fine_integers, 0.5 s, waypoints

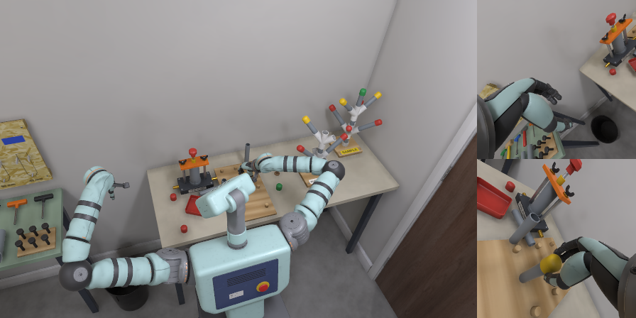R 547 -200 118, 7 -1 -100, 87 48 6, 24, tips 12 23 104, 21 62 106, 5 56 104. L 419 382 362, 0 0 -100, -100 0 0, 40, tips 12 -13 105, 20 -66 106, 5 -65 105. Base. Camera -509 231 1417, 65 -24 -72, -31 -95 3
54709,-19983,11775,15613,26450,370,2376,1249,2261,10354,2106,6233,10551,487,5560,10384,41892,38231,36185,22210,-22201,-50,4021,1235,-1266,10476,1984,-6555,10592,545,-6539,10532,0,0,0

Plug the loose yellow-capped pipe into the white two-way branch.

54732,-19968,11709,15608,26457,364,4034,1248,1248,10451,2043,6591,10554,488,6553,10482,41917,38245,36151,22210,-22203,-58,4059,1244,-1252,10477,1980,-6619,10591,549,-6545,10528,1,-7,-7
